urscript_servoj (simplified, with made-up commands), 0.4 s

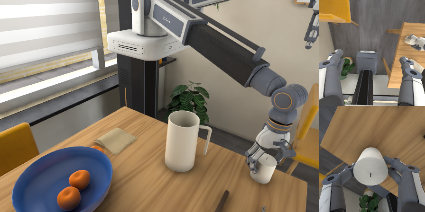R joints 21 75 256 0 -75 116, 663 -400 766, 0 1 -100, -72 -69 -1, 50, tips 0 -37 145, 12 32 146, -12 29 146. L joints -22 104 263 0 -104 112, 666 -80 1104, 0 0 -100, 0 -100 0, 126, tips 0 75 145, 12 -74 147, -12 -74 147. Torso joints 676. Camera 646 -978 1243, -48 72 -50, 82 57 3
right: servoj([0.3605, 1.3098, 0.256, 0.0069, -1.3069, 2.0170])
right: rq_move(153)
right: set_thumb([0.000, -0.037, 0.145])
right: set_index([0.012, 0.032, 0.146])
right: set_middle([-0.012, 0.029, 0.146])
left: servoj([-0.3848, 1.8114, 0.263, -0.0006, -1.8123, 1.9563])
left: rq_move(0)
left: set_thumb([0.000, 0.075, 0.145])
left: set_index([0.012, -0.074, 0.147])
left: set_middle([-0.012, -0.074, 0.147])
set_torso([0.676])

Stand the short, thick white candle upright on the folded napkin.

right: servoj([0.3637, 1.3500, 0.246, 0.0071, -1.3467, 2.0141])
right: rq_move(185)
right: set_thumb([0.000, -0.019, 0.141])
right: set_index([0.012, 0.019, 0.143])
right: set_middle([-0.012, 0.016, 0.143])
